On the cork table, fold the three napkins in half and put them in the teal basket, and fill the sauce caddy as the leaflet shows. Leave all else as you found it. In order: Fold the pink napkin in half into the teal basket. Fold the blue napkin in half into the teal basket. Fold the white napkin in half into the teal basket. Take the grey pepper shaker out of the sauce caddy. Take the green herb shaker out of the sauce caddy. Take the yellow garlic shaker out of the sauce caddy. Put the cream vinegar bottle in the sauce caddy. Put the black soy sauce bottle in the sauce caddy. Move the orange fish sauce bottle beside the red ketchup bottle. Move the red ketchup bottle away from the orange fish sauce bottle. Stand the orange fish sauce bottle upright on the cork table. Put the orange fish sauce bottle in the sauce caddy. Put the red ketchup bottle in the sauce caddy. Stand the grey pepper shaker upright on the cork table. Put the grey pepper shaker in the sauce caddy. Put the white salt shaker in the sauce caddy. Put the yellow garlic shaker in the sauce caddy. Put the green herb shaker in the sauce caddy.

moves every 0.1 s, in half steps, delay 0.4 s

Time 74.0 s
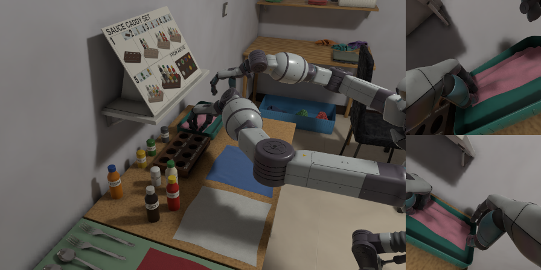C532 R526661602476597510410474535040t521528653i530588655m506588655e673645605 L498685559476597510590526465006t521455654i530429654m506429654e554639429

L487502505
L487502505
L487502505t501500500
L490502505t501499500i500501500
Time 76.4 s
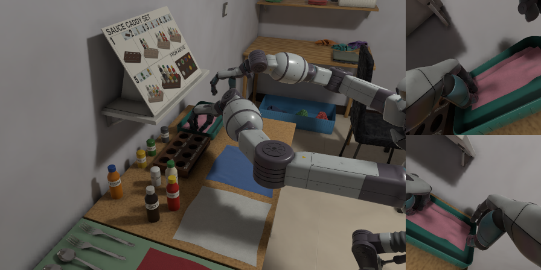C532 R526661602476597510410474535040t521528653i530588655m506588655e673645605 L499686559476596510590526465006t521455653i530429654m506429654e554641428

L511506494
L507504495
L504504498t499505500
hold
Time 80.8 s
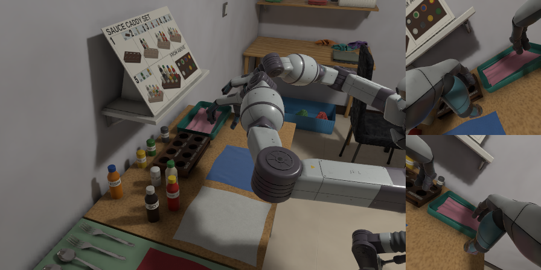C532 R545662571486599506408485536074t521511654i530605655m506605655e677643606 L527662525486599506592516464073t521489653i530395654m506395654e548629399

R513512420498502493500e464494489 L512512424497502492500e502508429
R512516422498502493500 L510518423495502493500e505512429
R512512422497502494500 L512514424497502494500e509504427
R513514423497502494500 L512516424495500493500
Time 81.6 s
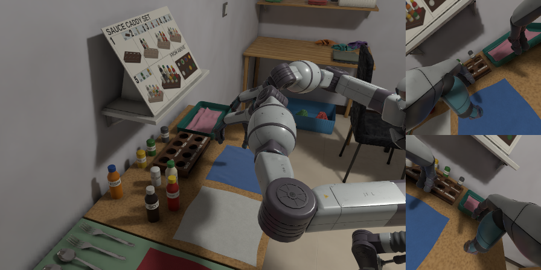C532 R552667539494600502408493539074t521511654i530605655m506605655e665643602 L534667495494600502592507462074t521490653i530395654m506395654e550631370

R513518426497502494500 L511518429495502493500e521506432
R510530439 L508530440e521512435
R506544452498500496500 L506544452498500496500e519520450
R503556467 L503554467e514524464
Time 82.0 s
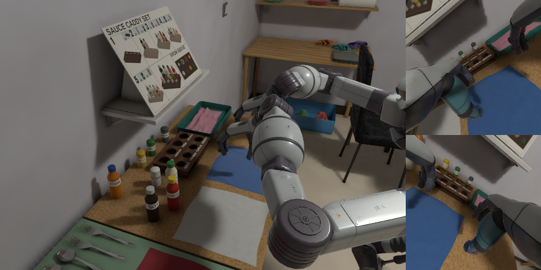C532 R555670523498600501408498540074t521511654i530605655m506605655e655645598 L536670479498600501592502460074t521490653i530395654m506395654e553634355

R500558479 L500552479e510524477
R501542487 L501540487e508518483
R502528491 L502526491
R501510496
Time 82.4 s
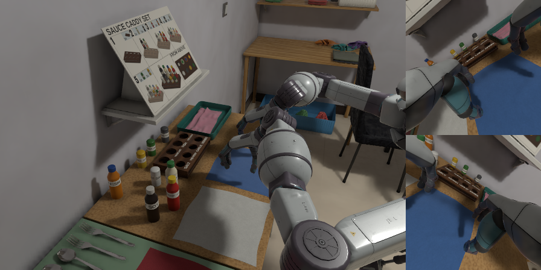C532 R556679514500600500408500540074t521511654i530605655m506605655e648649594 L537679470500600500592500460074t521490653i530395654m506395654e557638344

hold
hold
hold
R500502500 L500502500
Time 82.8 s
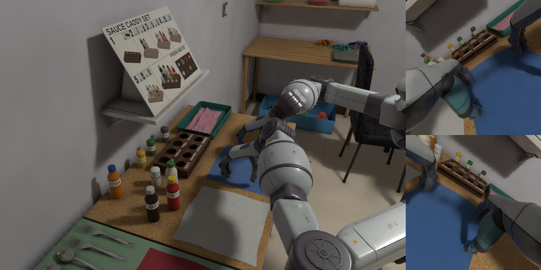C532 R557684512500600500408501540074t521511654i530605655m506605655e648652593 L538684468500600500592500460074t521490653i530395654m506395654e559640342

R499510501 L499508501
R497518500 L496516502
R496520502 L496520502
R497518500 L496520502
R500514500 L497516500
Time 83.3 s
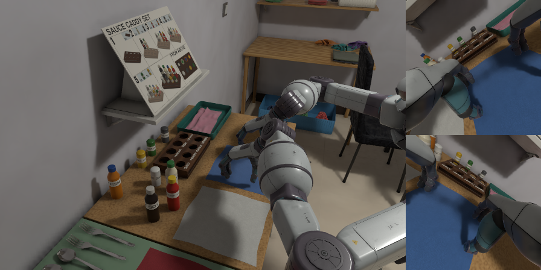C532 R557685513500600500408500540074t521511654i530605655m506605655e648652593 L538684469500600500592500460074t521490653i530395654m506395654e558641342

R500510500 L499510499
R500508500 L501508499
R500508500
R500508500
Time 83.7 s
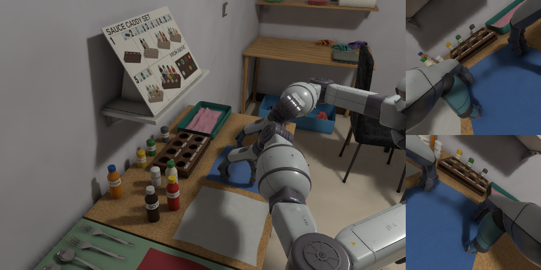C532 R556689513500600500408501540074t521511654i530605655m506605655e648654593 L537688469500600500592500460074t521490653i530395654m506395654e558643342

hold
Lt501500500m499499501
hold
Rm500501500
R500506500t501500499i500500499
L499506499
hold
R497506500 Lm500499501
L499508499
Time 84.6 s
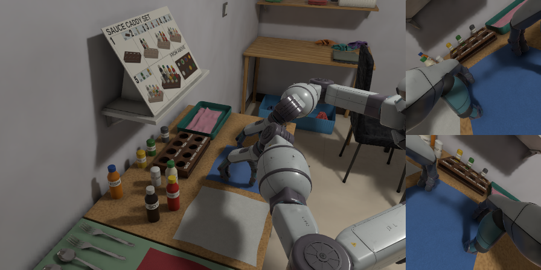C532 R556689513500600500408500540074t521511653i530605654m506606654e648654593 L537688469499600500592501460074t521489653i530395654m506395654e559643342

Ri500500501
Rt501500501
Rm500500501
Lm500498501
Rt500503501i500499500m500499501 Lt500499500i500503501m500501501
R496508502t500505500i500496500m500495500 L497508500500500500500t500495500i500506500m500505500
R494508503t500504500 L493508502
R492508503i500496500m500495500 L492508503i500505500m500505500
R492508503t500504500i500496500m500495500 L492508503i500505500m500505500
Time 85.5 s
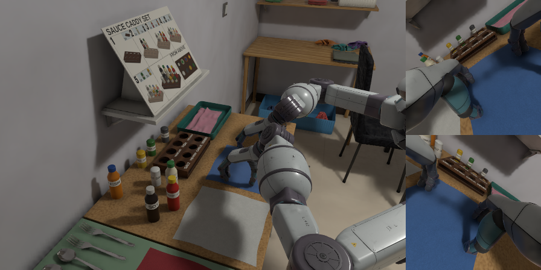C532 R556689513500600500408500540074t521510653i530605655m506605654e648654593 L537688469499600500592501460074t521489653i530395655m506395654e559643342

R492506503i500495500m500495500 L492506503i500505500m500505500
R492508503i500495500m500495500 L490506502t500495500i500505500m500505500
R492508503t500504500i500495500m500495500 L490508502t500495500i500505500m500505500
R492508503i500494500m500495500 L492508503t500495500i500505500m500505500
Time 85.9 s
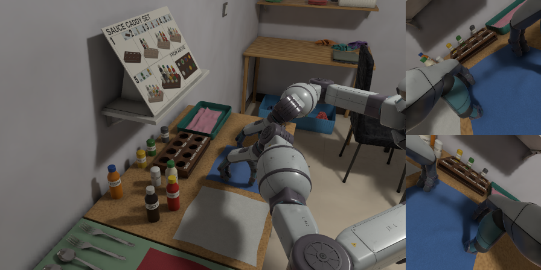C532 R555689513500600500408500540069t521511653i530600655m506602654e648654593 L536688469499600500592501460068t521489653i530402655m506399654e558643342

R492508503t500505500i500494500m500495500 L492506503t500494500i500505500m500505500
R490508505t500505500i500494500m500495500 L492508503i500505500m500505500
R492508503t500505500i500494500m500495500 L492508503t500494500i500505500m500505500
R492508503t500506500i500494500m500495500 L492508503t500494500i500505500m500505500
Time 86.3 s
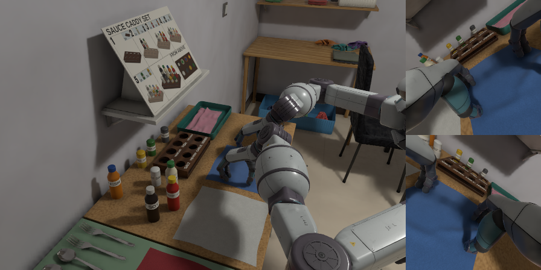C532 R554689514500600500408500540062t521512653i530595655m506595654e648654593 L535688470499600500592501460061t521488653i530408655m506405654e558643343

R492508503t500506500i500494500m500495500 L492506503t500494500i500505500m500505500
R492508503t500506500i500493500m500495500 L490506502t500493500i500505500m500505500
R492508503t500506500i500493500m500495500 L489508503t500493500i500505500m500505500
R492508503t500507499i500493499m500495500 L490508505t500493500i500505500m500505500
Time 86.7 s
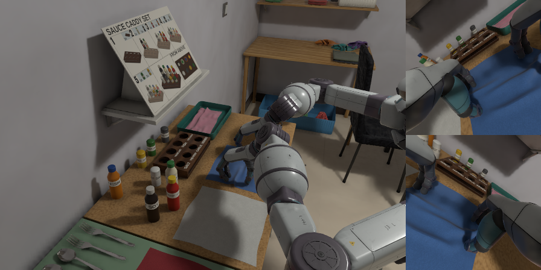C532 R552689514500600500408500540055t521515653i530590655m506590654e647654593 L533688470499600500592501460054t521486653i530412655m506410654e558643343

R492508503t500507499i500492499m500495500 L492508503t501492500i500505500m500505500
R492508503t500507500i500493499m500495500 L492506503t501491500i500505500m500505500
R492508503t500506500m500495500 L492508503i500505500m500505500
R494508503t500505500i501494500m500495500 L492508503t500491499i500505500m500505500
